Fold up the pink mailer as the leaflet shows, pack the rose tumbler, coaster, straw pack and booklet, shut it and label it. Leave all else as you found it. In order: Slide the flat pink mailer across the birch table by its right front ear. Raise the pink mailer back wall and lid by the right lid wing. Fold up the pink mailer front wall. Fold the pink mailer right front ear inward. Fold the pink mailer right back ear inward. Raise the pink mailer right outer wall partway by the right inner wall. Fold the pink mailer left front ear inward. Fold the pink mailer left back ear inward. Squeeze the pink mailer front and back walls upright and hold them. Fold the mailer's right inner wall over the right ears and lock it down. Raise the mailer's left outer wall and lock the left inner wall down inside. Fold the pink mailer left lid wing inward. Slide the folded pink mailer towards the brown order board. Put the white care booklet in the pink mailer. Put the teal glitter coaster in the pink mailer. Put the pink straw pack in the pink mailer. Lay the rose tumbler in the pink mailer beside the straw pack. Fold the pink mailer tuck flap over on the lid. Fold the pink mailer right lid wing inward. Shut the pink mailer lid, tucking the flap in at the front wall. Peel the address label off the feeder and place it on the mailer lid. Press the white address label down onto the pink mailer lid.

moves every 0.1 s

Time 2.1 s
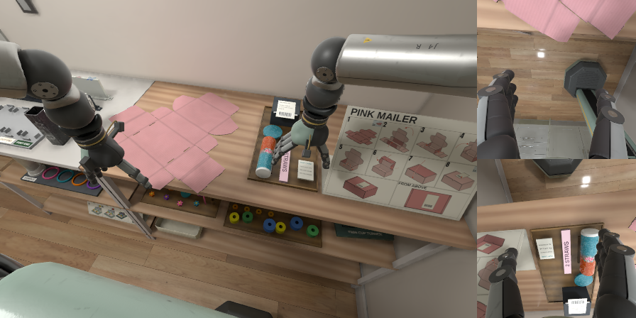C551 R548625346500600500403500525126t500425645i523574647m500574647r477574647e592528291 L422624330500600500597500475126t500576645i523426647m500426647r477426647e379511283 E514550

R501499499 L501499499
R501496499 L501496499
R501490498e498492501 L501489498e501491502
R501482498e499483501 L501481498e501482502
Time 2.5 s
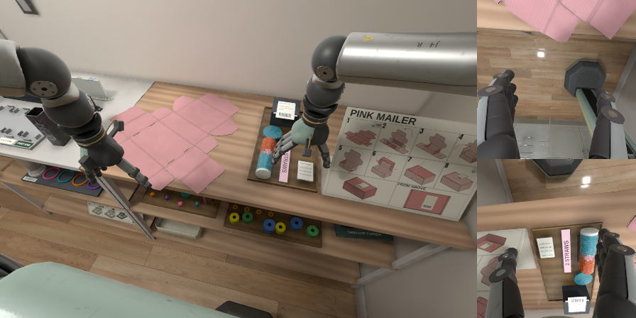C551 R548624346500600500403500525126t500425645i523574647m500574647r477574647e592529290 L422623330500600499597500475126t500576645i523426647m500426647r477426647e379512283 E514550

R501476498e498479501 L501476498e501477502
R501475498e498479501 L500475498e501478501
R500477499e498479501 L500476499e501478502
R500483499e498482502 L500483499e502481505
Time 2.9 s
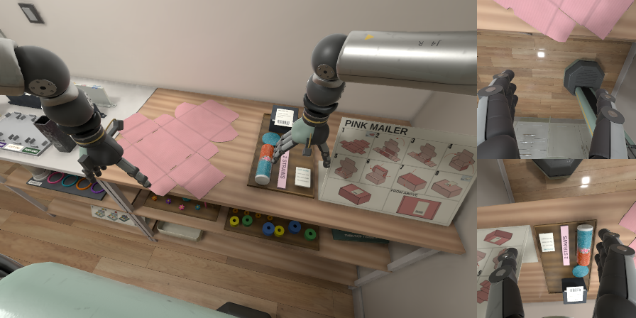C551 R547624346500600500403500525126t500425645i523574647m500574647r477574647e592529291 L422623330500600500597500475126t500576645i523426647m500426647r477426647e379512283 E514550

R501492499e498491502 L501491499e502489505
Le501497503
hold
hold
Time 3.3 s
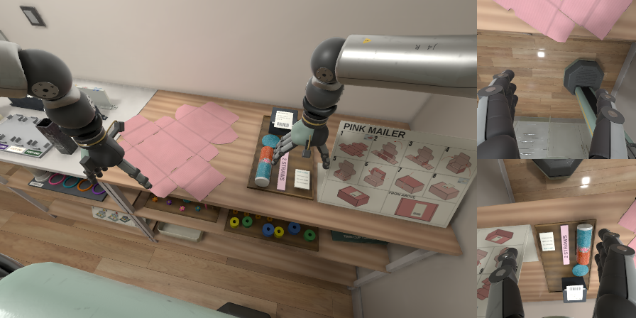C551 R548625346500600500403500525126t500425645i523574647m500574647r477574647e591528291 L422624330500600500597500475126t500576645i523426647m500426647r477426647e379511283 E514550

hold
hold
L500499498 B500503500
B500509500
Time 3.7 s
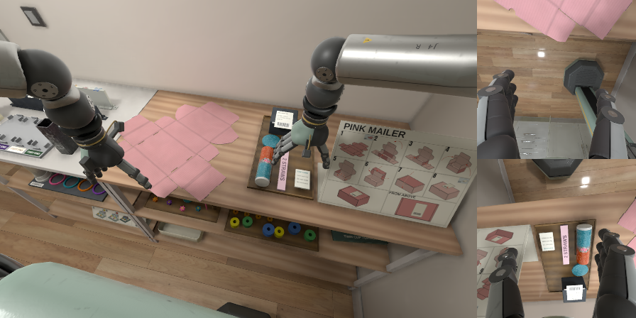C551 R547625346500600500403500525126t500425645i523574647m500574647r477574647e591528291 L421624330499600500597500475126t500576645i523426647m500426647r477426647e379511283 E514550

B501517501
B501524501
B501532501
B501538501
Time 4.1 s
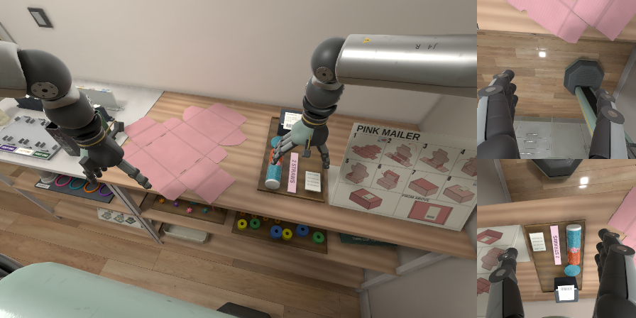C551 R547625346500600500403500525126t500425645i523574647m500574647r477574647e593528290 L421624330499600500597501475126t500576645i523426647m500426647r477426647e380511283 E514550

B501543502
B501548502
B501553502
B502556502
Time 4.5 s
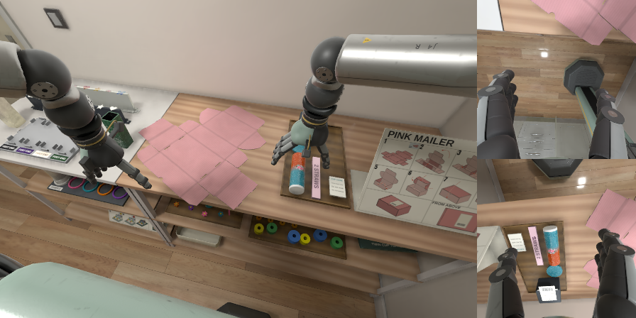C551 R547625346500600500403500525126t500425645i523574647m500574647r477574647e594528290 L421624330500600500597500475126t500576645i523426647m500426647r477426647e382511283 E514550

B502559502
R500499499 B502562502
B501562502
B501563503
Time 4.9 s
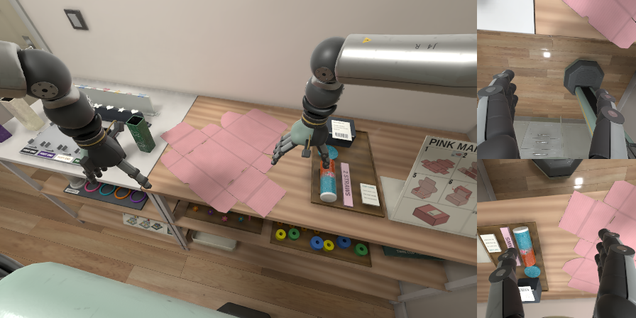C551 R547625346500600500403500525126t500425645i523574647m500574647r477574647e595528290 L422624330500600499597500475126t500576645i523426647m500426647r477426647e383511282 E514550

B502562502
B502560502
B502557502
B501553502
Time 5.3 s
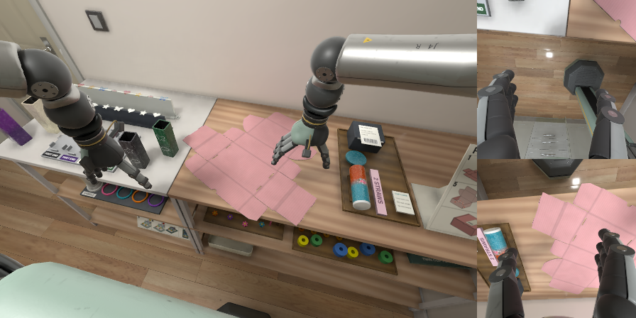C551 R548625346500600500403500525126t500425645i523574647m500574647r477574647e595528290 L422624330500600500597500475126t500576645i523426647m500426647r477426647e383511282 E514550

B501550502
B501543502
B502538502
B501532501
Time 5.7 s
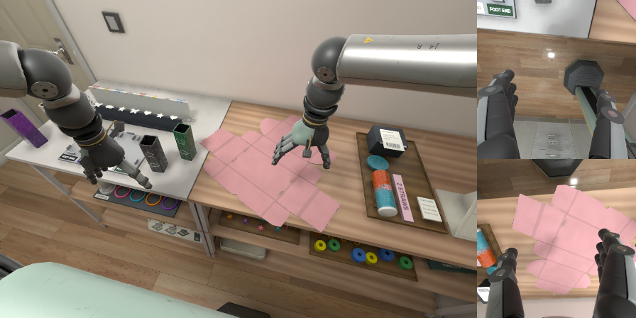C551 R548625346500600500403500525126t500425645i523574647m500574647r477574647e595528290 L422624330500600500597500475126t500576645i523426647m500426647r477426647e382511283 E514550

B501526501
B500518500
B500510500
hold
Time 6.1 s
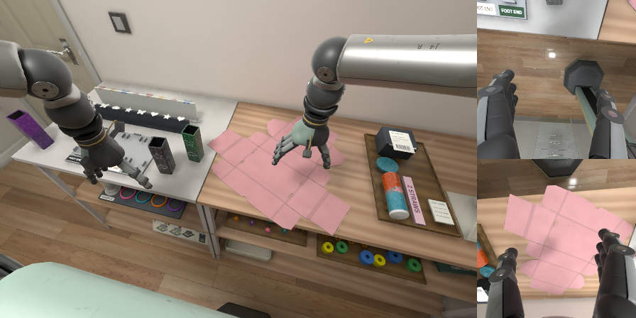C551 R548625346500600500403500525126t500425645i523574647m500574647r477574647e593528290 L423624329500600499597500475126t500576645i523426647m500426647r477426647e381511283 E514550

hold
hold
hold
hold
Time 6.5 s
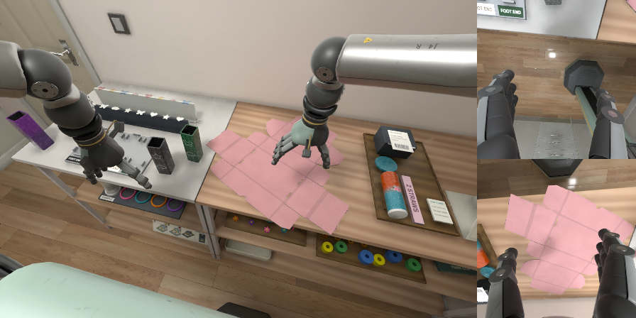C551 R547625346500600500403500525126t500425645i523574647m500574647r477574647e591528291 L422624330499600500597500475126t500576645i523426647m500426647r477426647e379511283 E514550

hold
hold
hold
hold
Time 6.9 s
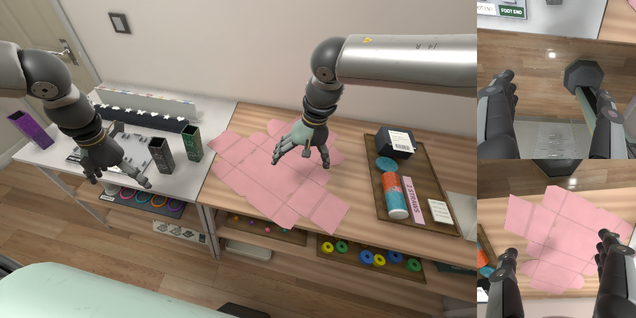C551 R548625346500600500403500525126t500425645i523574647m500574647r477574647e592528291 L422624330500600500597500475126t500576645i523426647m500426647r477426647e379511283 E514550

E496502
E479509
E457519
E444525
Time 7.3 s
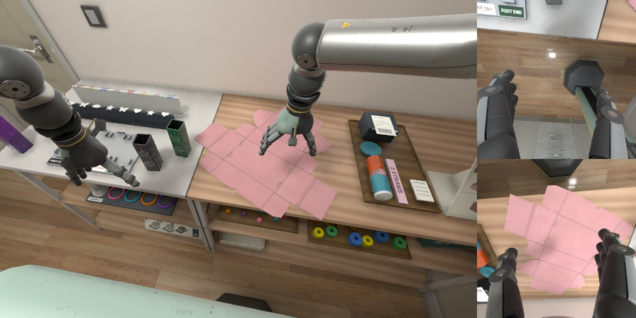C553 R535624351500600500401500515126t500425645i523574647m500574647r477574647e584527301 L411623321500600499599500485126t500576645i523426647m500426647r477426647e374510271 E508553

E452521
hold
hold
hold
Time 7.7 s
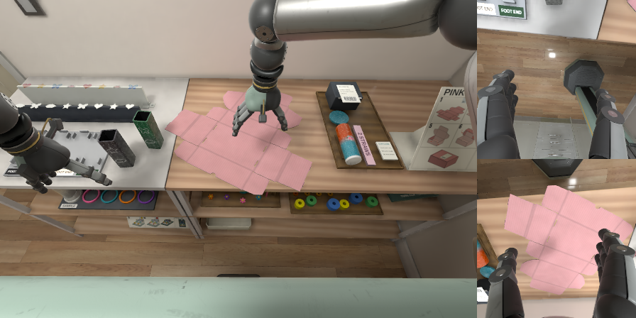C557 R518622355500600500400500502126t500425645i523574647m500574647r477574647e573525312 L399622310500600499600500498126t500576645i523426647m500426647r477426647e369509254 E500556

hold
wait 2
R502500499501498500500 L503500501500499500500
R509503503508490498500t500503500i500496500m500496500r500496500 L516506515500494500500t500496500i500504500m500504500r500504500
R517506508515481496500t500507500i500493500m500493500r500493500 L532513531500488500500t500493500i500508500m500508500r500508500
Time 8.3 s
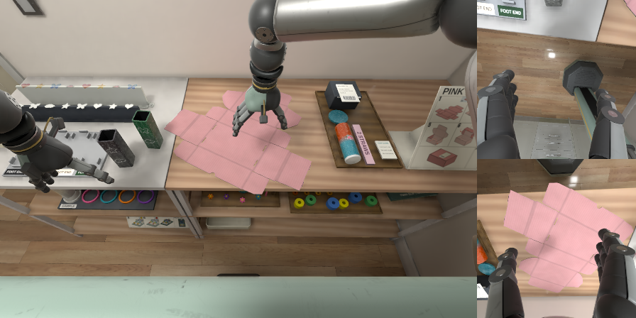C557 R519623356501600505400502495126t500425645i523573647m500573647r477573647e575525312 L402623313500600500600500503126t500575645i523427647m500427647r477427647e371508259 E500556

R522509511519476495500t500510500i500491500m500491500r500491500 L540517539500485500500t500490500i500510500m500510500r500510500
R524510511520474495500t500510500i500490500m500490500r500490500 L543517540500485500500t500489500i500510500m500510500r500510500
R523508510519474496500t500509500i500490500m500490500r500490500 L542517539501485500500t500491500i500510500m500510500r500510500
R521507509520474496500t500507499i500489499m500489499r500489499e528499491 L541517538501485500500t500493500i500510500m500510500r500510500e529519548
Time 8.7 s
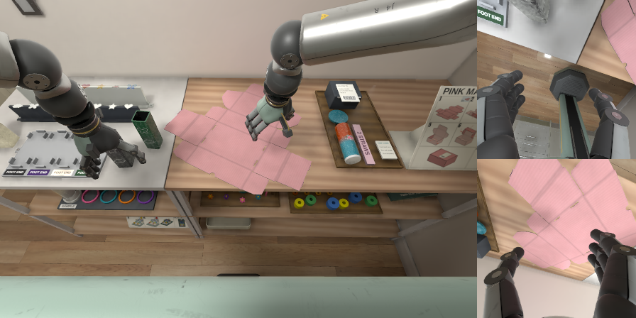C557 R528627361501594534410515460105t500437646i523560647m500560647r477560647e585523308 L419631329499600499597501525105t500563645i523440647m500440647r477440647e385510283 E500556

R521508509520475495500t500506499i500491499m500491499r500491499e534508490 L540517538501484500500t500494500i500509500m500509500r500509500e528525544
R521508510520475495500t500506500i500496500m500496500r500496500e547527488 L539517538501484499500t500494500i500504500m500504500r500504500
R522510511520474496500t500507499i500497500m500497500r500497500e555536482 L540517539501485499500t500493500i500503500m500503500r500503500e532528537
R523510511519475496500t500503501i500495501m500495501r500495501e550530477 L532512530501488500500t500497500i500504500m500504500r500504500e519532527
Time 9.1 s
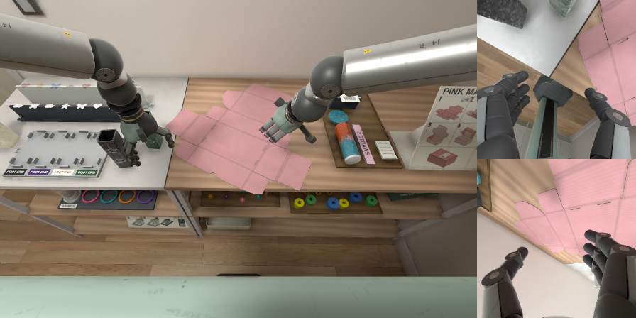C557 R537631367490580559432537437091t500444645i523552646m500552646r477552646e605532302 L437639347500600499588500548091t500556646i523448647m500448647r477448647e399521301 E500556

R516505507513484497500t500498500i500499500m500499500r500499500e530517484 L516505513t500503499i500501500m500501500r500501500e506520512
R505500501t500499500e511508494 Lt500500499i500501500m500501500r500501500
Rt500503500i500501500m500501500r500501500 Lt500497500
Rt500514500i500494500m500494500r500494500 Lt500487500i500506500m500506500r500506500
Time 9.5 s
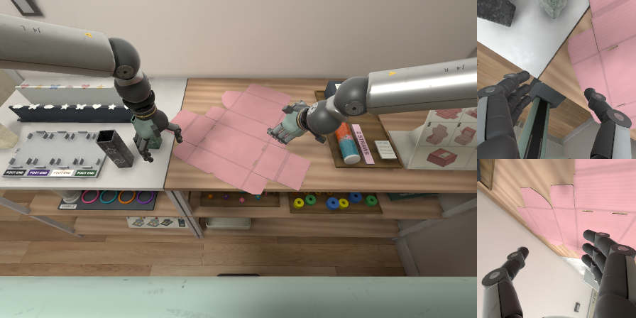C557 R540632369483574565443547433089t500444645i523550647m500551647r477551647e612536297 L440640350500600500585500552088t500555645i523450647m500450647r477450647e399526304 E500556

Rt500502500i500500499m500500499r500500499 Lt500498500i500500499m500500499r500500499
Rt500500499i500501500m500501500r500501500 Lt500500499i500499500m500499500r500499500
R502500499 Lt500503500i500497500m500497500r500497500
R502499498 L501498498t500501500
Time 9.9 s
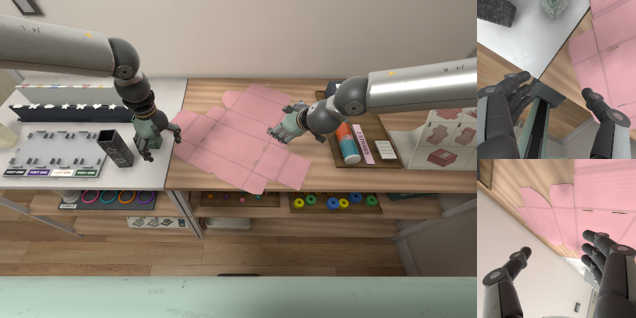C557 R540633369483574565442546433084t500448645i523550647m500550647r477550647e612536297 L440641350500600500586500552084t500552645i523450647m500450647r477450647e399526303 E500556

hold
hold
hold
hold
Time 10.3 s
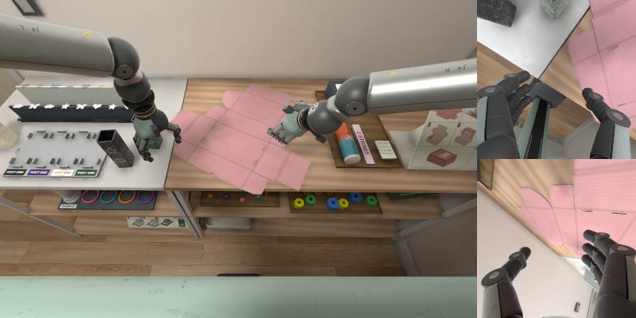C557 R541632369483574565442546433085t500448645i523550647m500550647r477550647e613536297 L440640350500600500586500552085t500552645i523450647m500450647r477450647e399525304 E500556

B502500500
B509498498
B515497496
R501501502 B515497497
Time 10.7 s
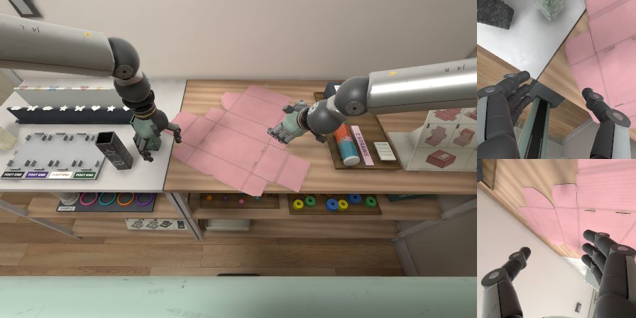C557 R541632370483574566442547433085t500448645i523550647m500550647r477550647e613536298 L441640351500600500586500552085t500552645i523450647m500450647r477450647e400526305 E500556

hold
hold
hold
hold
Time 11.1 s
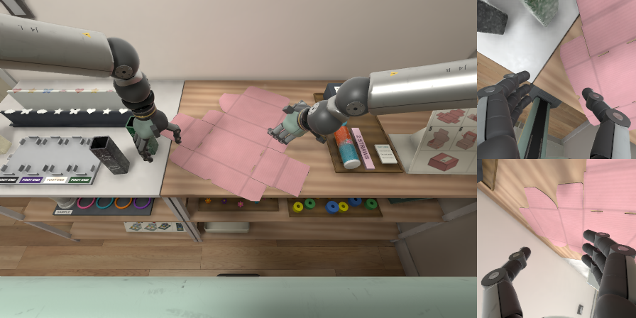C557 R541632368483574565442546433085t500448645i523550647m500550647r477550647e613536295 L440640349500600500586500552085t500552645i523450647m500450647r477450647e399525302 E500556

hold
hold
hold
hold
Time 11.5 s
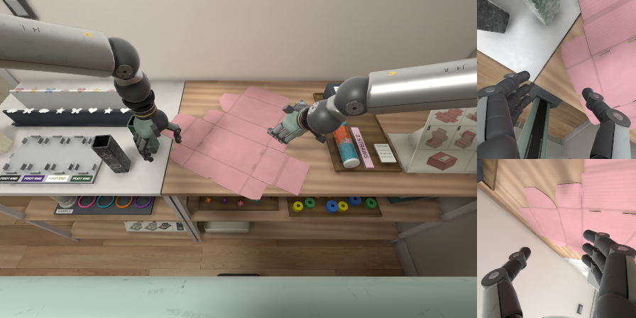C557 R541633369483574565442546433085t500448645i523550647m500550647r477550647e612536297 L440640351500600500586500552085t500552645i523450647m500450647r477450647e400526304 E500556

hold
hold
R508503501508489498500 L496484481
R516509507517478496500 L492471465
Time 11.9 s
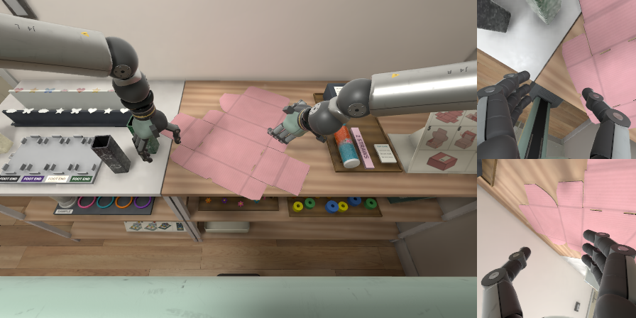C557 R542633369480571567448550431085t500448645i523550647m500550647r477550647e616538294 L440638347500600500586500552085t500552645i523450647m500450647r477450647e398523301 E500556

R522510508520474496500 L490466458
R523508507521474496500e531536471 L488468457e473486470
R522508508521474496500e527542471 L482474457e470492467
R522509510521474495500e519539476 L476479458e469496463
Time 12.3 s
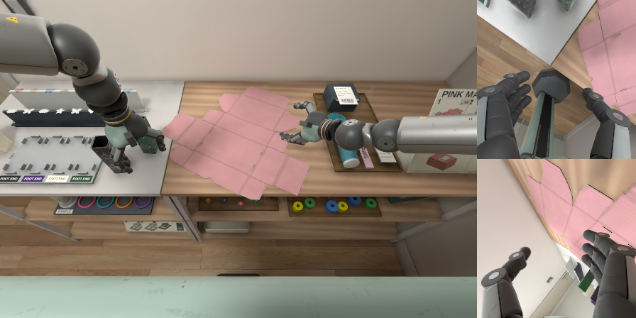C557 R550637374457553573478573435085t500448645i523550647m500550647r477550647e628552283 L433625330500600501586500552085t500552645i523450647m500450647r477450647e383517287 E500556

R521508511522473495500e510535483 L471482457e468500459
R521508510522473495500e503532490 L469484456e468506456
R522508509521474496500e496528499 L470484457e472506454
R521509509520475496500 L473486460e479502455
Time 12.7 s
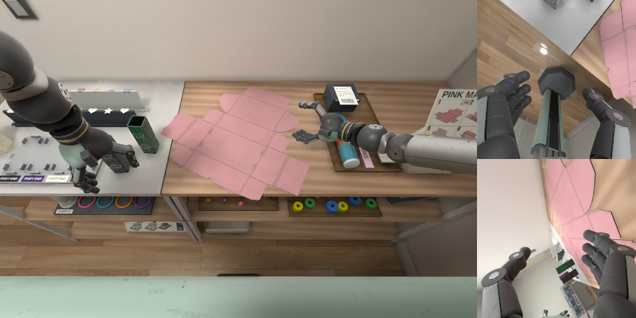C557 R559641379432535565507591458085t500448645i523550647m500550647r477550647e631565277 L421617312500600501586499552085t500552645i523450647m500450647r477450647e369518267 E500556

R520509510520474495500 L483491474e490499472
R518507509519476495500 Le499498494
R512506506512485497500
hold
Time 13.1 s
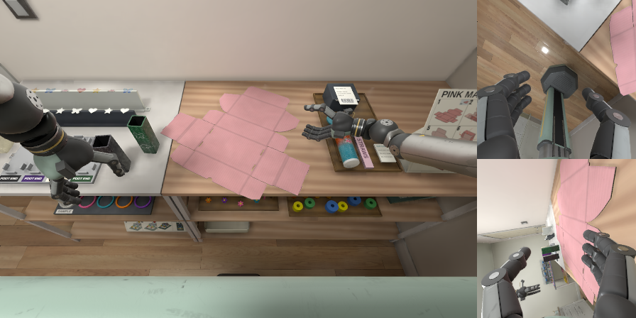C557 R566645382416526547522597487085t500448645i523550647m500550647r477550647e623575285 L417615306500600500586500551085t500552645i523450647m500450647r477450647e365519259 E500556

hold
R500497497500500500500
hold
hold
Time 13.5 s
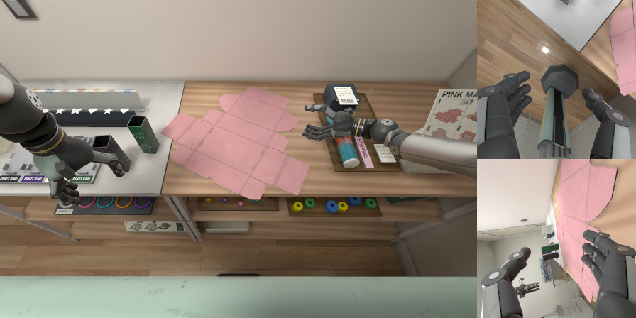C557 R566644382415526547522597488085t500448645i523550647m500550647r477550647e623575285 L417615305500600500586500552085t500552645i523450647m500450647r477450647e365519259 E500556

hold
hold
L500499498
R499498498
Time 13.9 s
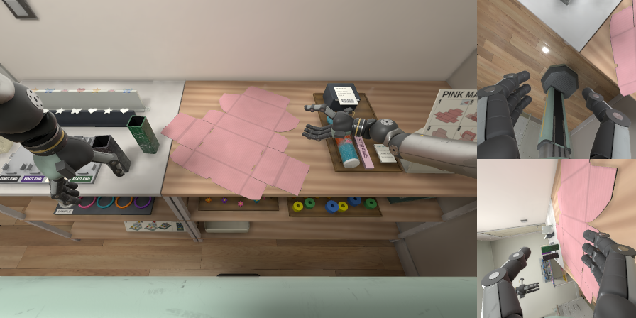C557 R566645382415526547522597487085t500448645i523550647m500550647r477550647e622575284 L417615305500600500586500551085t500552645i523450647m500450647r477450647e365519259 E500556

hold
hold
hold
hold
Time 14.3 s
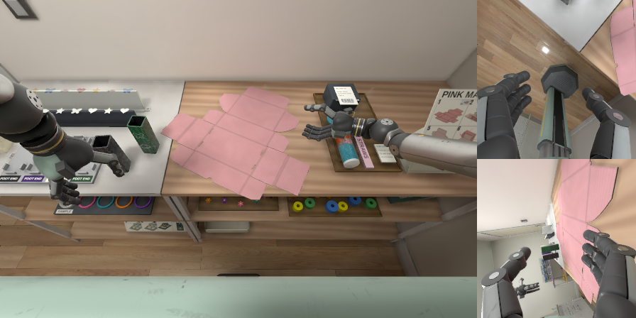C557 R566644382416526547522597487085t500448645i523550647m500550647r477550647e622575285 L417615305500600500586500552085t500552645i523450647m500450647r477450647e365519259 E500556

hold
L499499499500499500500
L497499499500497499500
L496499499501496499500
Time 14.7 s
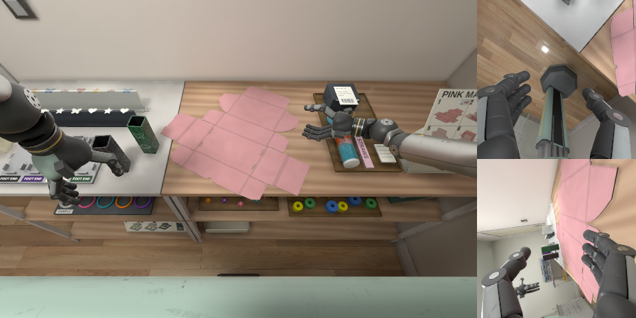C557 R566644382416526547522597487085t500448645i523550647m500550647r477550647e622575285 L416615305501600500584499554085t500552645i523450647m500450647r477450647e364519258 E500556

L495500499501496499500e498501495
L494500499501495498500e498501493
L493499499501494498500e497503492
L493500499501493497500e496504490
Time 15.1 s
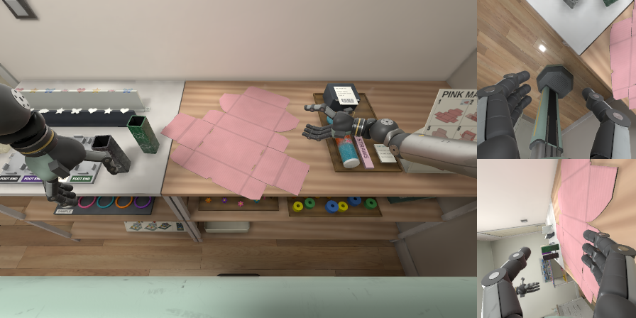C557 R566644382416526547522597487085t500448645i523550647m500550647r477550647e623575285 L414615306503600502580496560085t500552645i523450647m500450647r477450647e363521254 E500556

L493501500501492496500e496506490
L493501500500491496500e493509489
L494502499500491495500e494510489
L495503499501491495500e494511487
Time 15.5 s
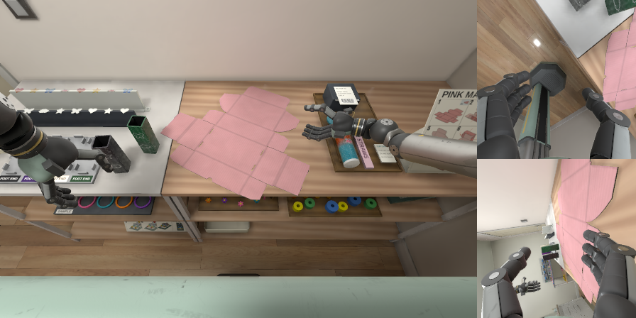C557 R566644382416526547522597487085t500448645i523550647m500550647r477550647e623575285 L411616306511599503570490571085t500552645i523450647m500450647r477450647e360526249 E500556

L496503499501490494500e494514487
L498504500500490493500e493516488
L500506500500490492500e495517490
L503507501500491492500e495521492
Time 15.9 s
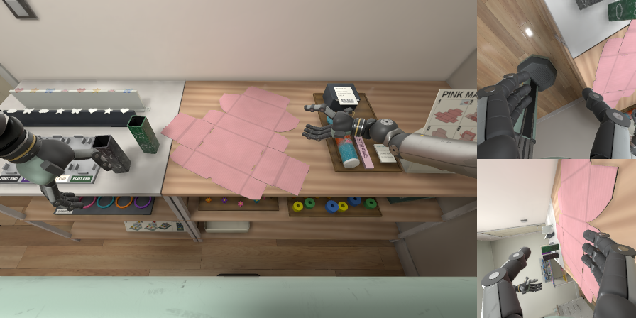C557 R566644382416526547522597487085t500448645i523550647m500550647r477550647e623575285 L411619307521598505557483580085t500552645i523450647m500450647r477450647e357534243 E500556

L506507502500491491500e496522493
L509508502499491490500e496523494
L512508503499493490500e496525497
L516509504499494490500e497528501
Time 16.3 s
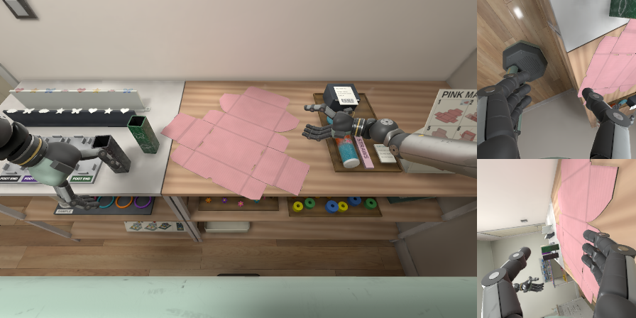C557 R566644382416526547522597487085t500448645i523550647m500550647r477550647e623575285 L417623309535593507544477587085t500552645i523450647m500450647r477450647e355544240 E500556

L519509506499494490500e499531505
L523509507498495490500e500533509
L527507507498497490500e502533514
L533505510498499489500e504531518
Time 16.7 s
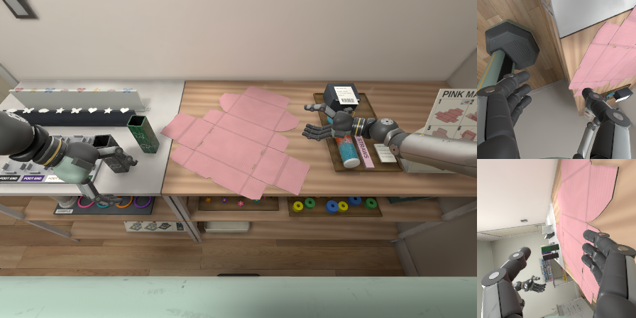C557 R566644382416526547522597487085t500448645i523550647m500550647r477550647e623575285 L428626313548587507535474590085t500552645i523450647m500450647r477450647e355556243 E500556

L535505510497500490500e506528521
L536503510497501491500e508525524
L538502509497502492500e510523528
L538501508497503494500e512518532
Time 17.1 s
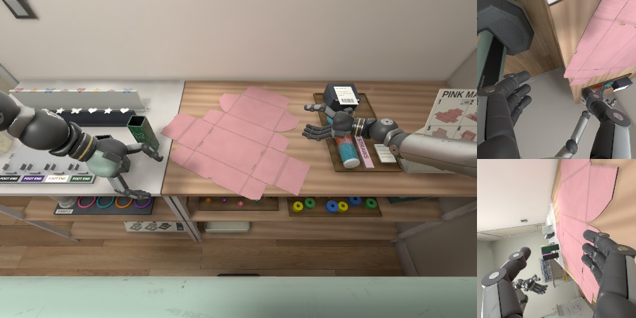C557 R566644382416526547522597487085t500448645i523550647m500550647r477550647e623575285 L445627317559580501533474591085t500552645i523450647m500450647r477450647e359567254 E500556

L539499508498504495500e513514533
L538498507498505497500e515509536
L537498505498506498500e516504537
L535497505498506500500e517499537
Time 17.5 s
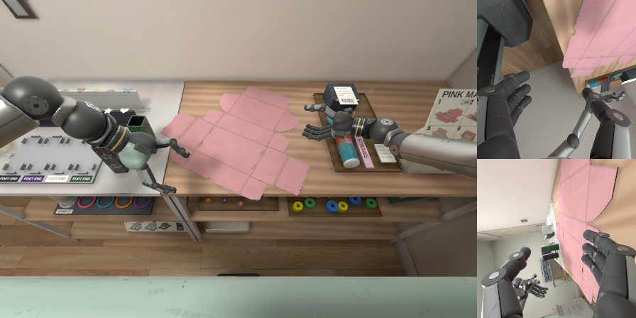C557 R566644382416526547522597487085t500448645i523550647m500550647r477550647e623575284 L461627320562578493540476588085t500552645i523450647m500450647r477450647e365571268 E500556

L532497504498506501500e518493537
L529497503498507503500e520490537
L525498503499507504500e521486536
L521499503500506506500e521483533
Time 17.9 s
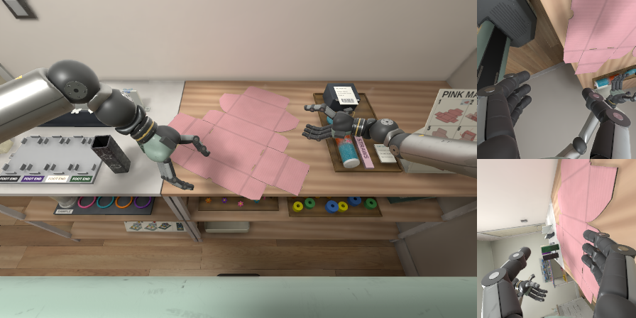C557 R566644382416526547522597487085t500448645i523550647m500550647r477550647e622575284 L473627321557581485550481584085t500552645i523450647m500450647r477450647e373567284 E500556

L517499503501505507500e521479531
L512499503501505508500e521477528
R499498498 L508499504501505509500e522475526
L504499506502503510500e520472523
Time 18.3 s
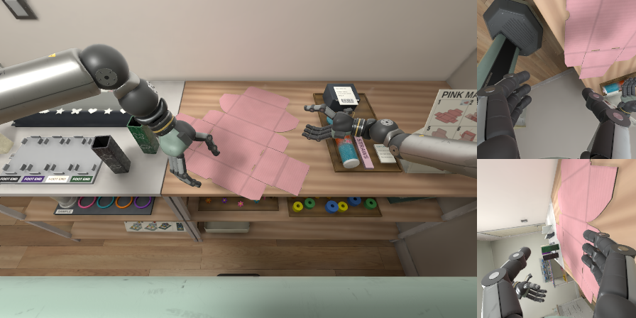C557 R566644382416526547522597487085t500448645i523550647m500550647r477550647e622575284 L478627323544588482558487580085t500552645i523450647m500450647r477450647e382557295 E500556

L501499507503502510500e520470518
L497498508503502511500e520471517
Re498504500 L494497510503502511500e521470514
L491498510503501511500e519470511
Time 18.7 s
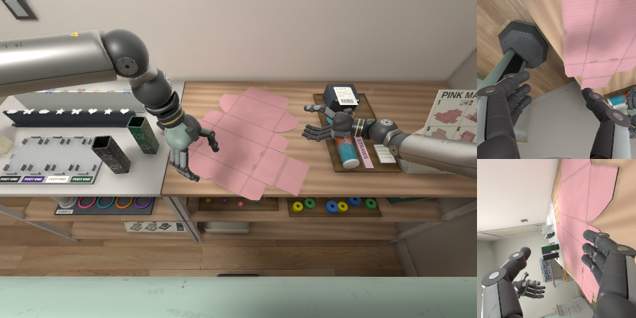C557 R566645381415526547522597487085t500448645i523550647m500550647r477550647e622575284 L476627328529595486562493578085t500552645i523450647m500450647r477450647e390543302 E500556

L489496510504500510500e519474508
L489494512504500510500e518474507
L487495511504499509500e517475505
L487494511504499509500e515477503
